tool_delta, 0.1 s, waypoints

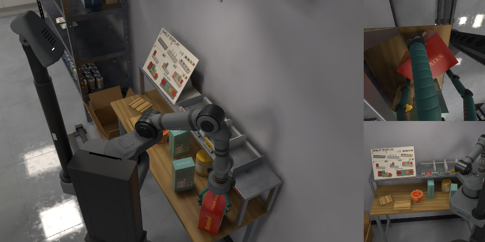R 207 1359 887, -1 100 1, -36 0 -93, 128. Base. Camera 1512, 2 68 73, 100 -4 0

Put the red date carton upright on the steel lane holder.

R500500515 B500500500
